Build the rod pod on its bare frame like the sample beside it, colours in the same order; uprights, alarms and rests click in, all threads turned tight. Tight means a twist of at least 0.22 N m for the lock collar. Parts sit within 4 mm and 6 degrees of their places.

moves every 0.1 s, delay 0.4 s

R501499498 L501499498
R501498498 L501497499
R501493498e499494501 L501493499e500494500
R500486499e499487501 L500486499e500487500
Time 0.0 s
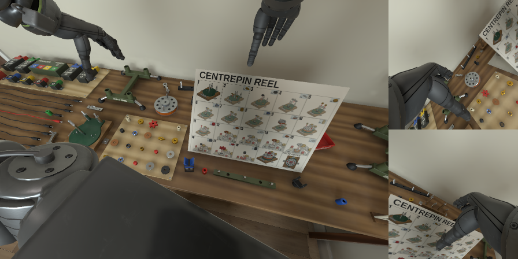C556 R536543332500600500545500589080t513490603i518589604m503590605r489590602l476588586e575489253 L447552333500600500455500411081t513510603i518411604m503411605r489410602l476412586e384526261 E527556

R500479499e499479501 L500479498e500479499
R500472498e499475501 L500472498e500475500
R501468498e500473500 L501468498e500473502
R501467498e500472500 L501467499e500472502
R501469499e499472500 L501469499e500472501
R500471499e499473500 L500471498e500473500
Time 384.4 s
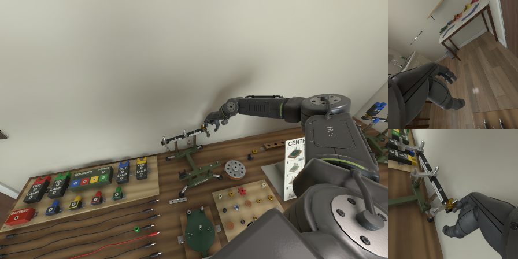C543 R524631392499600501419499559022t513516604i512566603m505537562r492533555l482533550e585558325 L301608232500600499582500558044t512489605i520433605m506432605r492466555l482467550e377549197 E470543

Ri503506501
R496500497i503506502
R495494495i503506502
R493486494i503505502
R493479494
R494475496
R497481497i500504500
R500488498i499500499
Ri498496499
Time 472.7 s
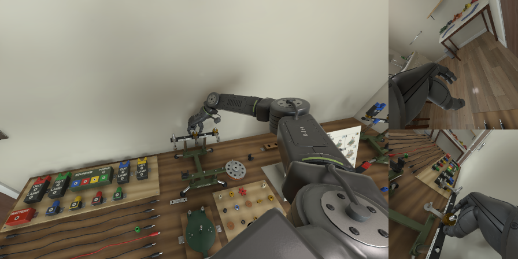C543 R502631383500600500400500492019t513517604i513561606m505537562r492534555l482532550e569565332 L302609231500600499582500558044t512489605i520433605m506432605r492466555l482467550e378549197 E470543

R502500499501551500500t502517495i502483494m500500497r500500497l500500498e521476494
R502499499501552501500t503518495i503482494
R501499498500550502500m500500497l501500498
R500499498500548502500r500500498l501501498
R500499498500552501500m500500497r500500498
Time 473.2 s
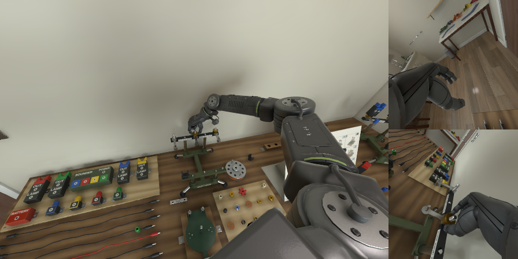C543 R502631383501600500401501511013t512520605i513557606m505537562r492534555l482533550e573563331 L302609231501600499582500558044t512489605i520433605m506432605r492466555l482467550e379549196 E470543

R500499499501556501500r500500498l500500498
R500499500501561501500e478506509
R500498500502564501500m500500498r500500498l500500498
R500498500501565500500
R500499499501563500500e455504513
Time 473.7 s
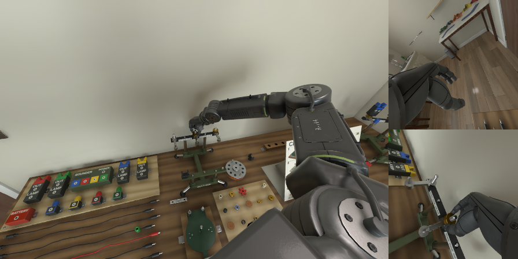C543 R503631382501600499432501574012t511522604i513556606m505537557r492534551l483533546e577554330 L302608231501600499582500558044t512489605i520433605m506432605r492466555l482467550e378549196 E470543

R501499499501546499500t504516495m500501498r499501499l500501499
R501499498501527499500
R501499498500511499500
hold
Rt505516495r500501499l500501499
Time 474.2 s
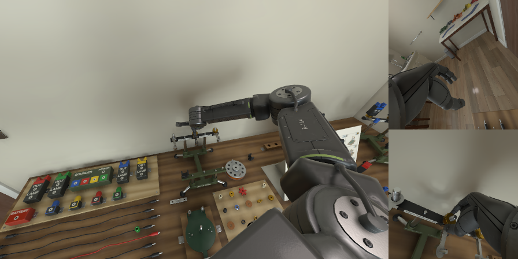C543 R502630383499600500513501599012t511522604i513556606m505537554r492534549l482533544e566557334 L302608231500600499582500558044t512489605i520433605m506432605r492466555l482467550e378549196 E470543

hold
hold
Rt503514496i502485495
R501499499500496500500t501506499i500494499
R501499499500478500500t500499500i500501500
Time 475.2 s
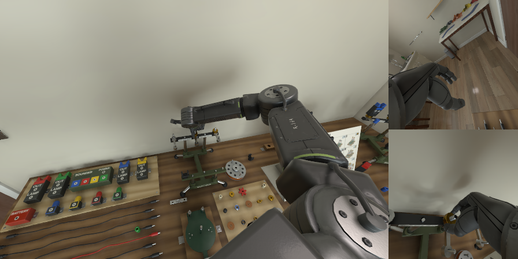C543 R502631383500600500530500595014t513521604i513558606m505538553r491535547l482535543e562557335 L302609231501600499582500558044t512489605i520433605m506432605r492466555l482467550e379549196 E470543

R502499500500441501500e512496494
R501498501501448502500
R501498502501452502500m500499504r500498502l500498502
R501498502501453502500m500498506r500499505l500499502
R501498501500447502500i499500499m500499506l500498505
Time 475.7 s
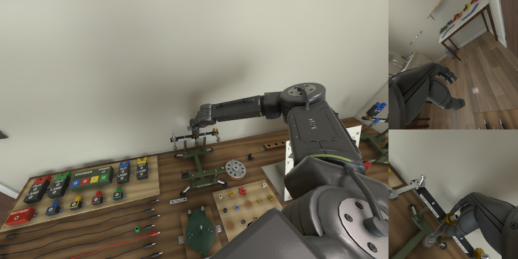C543 R502631382502600498448502586020t513517604i514562606m505538553r491535547l482535543e574554331 L302608231500600499582500558044t512489605i520433605m506432605r492466555l482467550e378549197 E470543

R500498499500443502500m500500505r500500503l500499503
R499498498500455503500i499500500m500501504r500500502
Rr500500502l501500501
R500499498
R502499498500497500500r500500502l501500501
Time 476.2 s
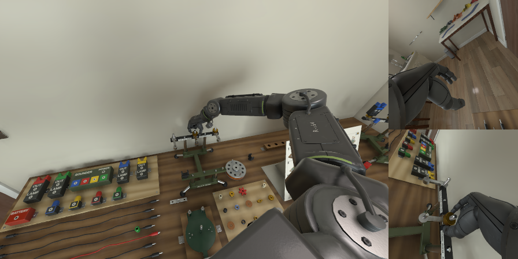C543 R503630383502600500405502531020t513516604i513562606m505536558r492534551l482534545e575559331 L302608231500600499582500558044t512489605i520433605m506432605r492466555l482467550e378549197 E470543

Rl500500501
Rl500500502
hold
R501494498
R502481494
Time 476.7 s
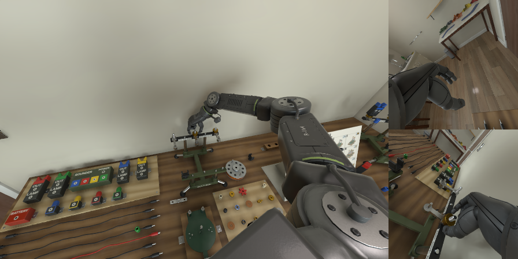C543 R502630383500600500400500492021t513516604i512563606m505537562r492534554l482533548e570564332 L302608231501600499582500558044t512489605i520433605m506432605r492466555l482467550e379549196 E470543

R506474483e519483494
R513479466
R516495458
R514514465500500500500
R511522480
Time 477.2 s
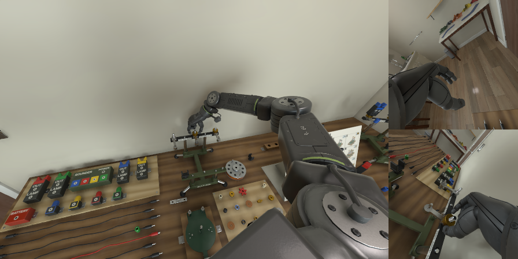C543 R502628382500600500400500491021t513516604i512562606m505537562r492534555l482533550e571563332 L302608231501600499582500558044t512489605i520433605m506432605r492466555l482467550e379549196 E470543

R509519493
R509510499
hold
hold
hold
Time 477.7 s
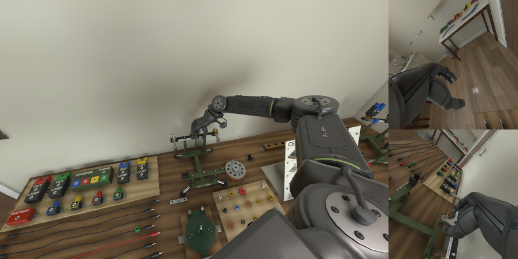C543 R507628370500600501400500491021t513516604i512562606m505537562r492534555l482533550e581561328 L302609231500600499582500558044t512489605i520433605m506432605r492466555l482467550e378549197 E470543

hold
hold
R498489500
R495479503
R490477515
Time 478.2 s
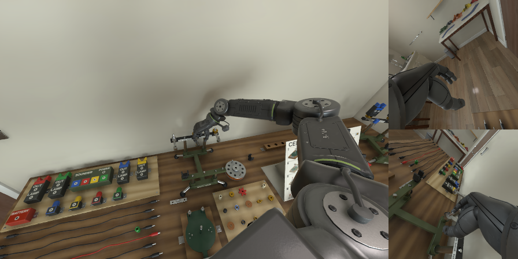C543 R509630370500600500400500491021t513516604i512563606m505537562r492534555l482533550e583562327 L302609231500600499582500558044t512489605i520433605m506432605r492466555l482467550e378549197 E470543

R486484528e473497514
R484498535e462503518
R486510534
R491518523
R496521511
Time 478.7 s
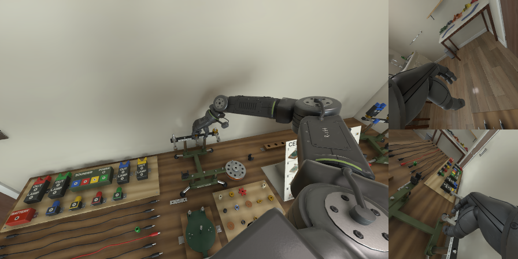C543 R507626371500600500400500491021t513516604i512563606m505537562r492534555l482533550e582561327 L302609231500600499582500558044t512489605i520433605m506432605r492466555l482467550e378549197 E470543

R500516502
hold
hold
hold
hold
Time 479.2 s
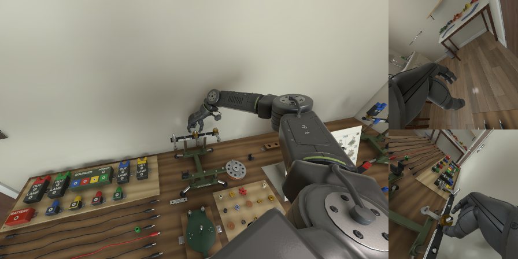C543 R502628383500600499400500491021t513516604i512563606m505537562r492534555l482533550e570563332 L302609231501600499582500558044t512489605i520433605m506432605r492466555l482467550e379549196 E470543

R501500500500501500500t500504501i500494500
R501500499
R501500499500502500500t499505500i500494500
Rt499506500i500495500
R501499499500502500500t500507498i501493498
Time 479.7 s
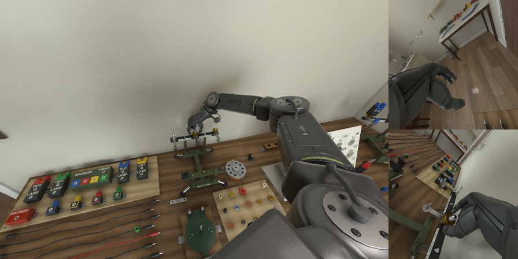C543 R502631383500600500400500491021t513516604i512563606m505537562r492534555l482533550e569564332 L302609231500600499582500558044t512489605i520433605m506432605r492466555l482467550e378549197 E470543

R501499499500505500500t502515496i503485495m500500498r500500498l500500498
R501500499500521500500t503522493i504478492m500500497
R501499499500538500500t503523492i503478492r500500497l501500498e518482495
R502499498500549500500t504524491i503477491m500500497l501501498
R502499498500551500500t505525491i503477490r500500498
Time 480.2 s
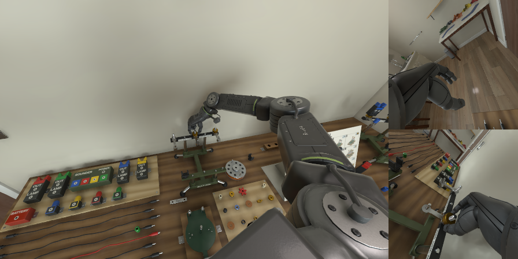C543 R502631383500600500400500493014t512520605i512557606m505537562r492534555l482533550e569564332 L302608231500600499582500558044t512489605i520433605m506432605r492466555l482467550e378549197 E470543

R501499497500548501500m500500497r500500498l500500498e504479500
R500499496500546501500t508524491i496476489r500500498l500500498
R499499496500548501500t513523491i491477489m500500497r500500498
R499498498501552500500t516522492r500500498l500500498
R500498500502548500500t515525491i502477491m500500498r500501498l500501498
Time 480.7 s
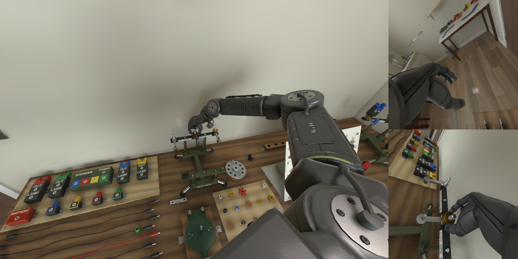C543 R502631383502600500408502540010t510523604i522555606m505537558r492534552l483534547e575558331 L302609231500600499582500558044t512489605i520433605m506432605r492466555l482467550e378549196 E470543

R501498501502541500500
R501498500502534500500t505525491m500501498r500501499
R500498499501530500500
R499499499500529500500t500524491r500501499
R499499499500529499500e478502507
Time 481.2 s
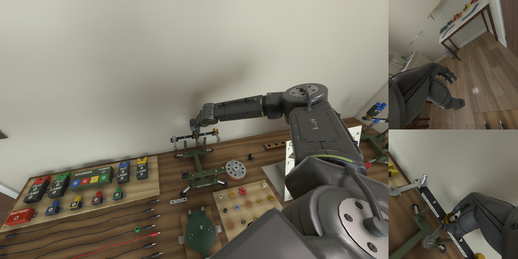C543 R502631382501600498454502589012t515522604i512555605m506537554r492534549l482534544e575555331 L302608231500600499582500558044t512489605i520433605m506432605r492466555l482467550e378549196 E470543

R499499499500529499500e474497508
R500498499500529499500
R500498499500528500500
R500498499500527499500e474498506
R500499499500520499500
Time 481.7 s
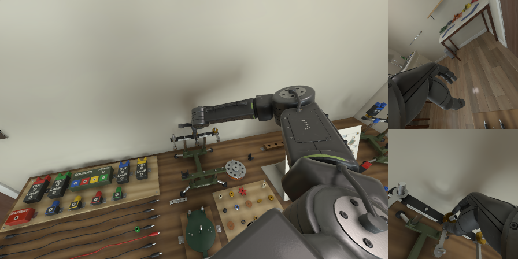C543 R502631383500600500497500600012t516522604i513556605m506538552r492535547l482535543e569557333 L302608231500600499582500558044t512489605i520433605m506432605r492466555l482467550e378549196 E470543

R500498499500512499500
hold
hold
hold
Rt504519494i503480493
